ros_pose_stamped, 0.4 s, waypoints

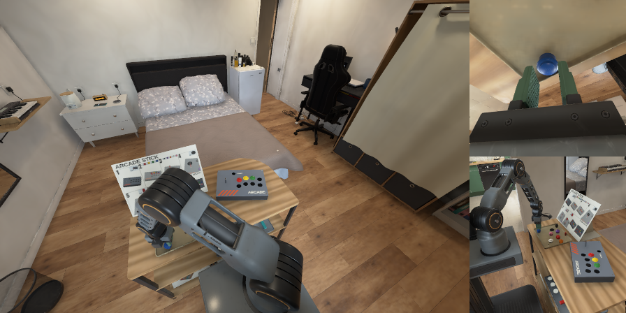R 385 312 57, -1 -1 -100, -38 -93 1, 30. Base. Camera 16 133 817, 68 -30 -67, -40 -92 0
pose: {position: {x: 0.3854, y: 0.3121, z: 0.0566}, orientation: {x: 0.981, y: -0.193, z: -0.003, w: 0.005}}
gripper: {position: 0.0298}
base: {forward: 0.0000, left: 0.0000, turn_left: 0.000}

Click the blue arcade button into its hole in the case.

pose: {position: {x: 0.3823, y: 0.3147, z: 0.0357}, orientation: {x: 0.981, y: -0.193, z: -0.003, w: 0.005}}
base: {forward: 0.0001, left: 0.0000, turn_left: -0.001}
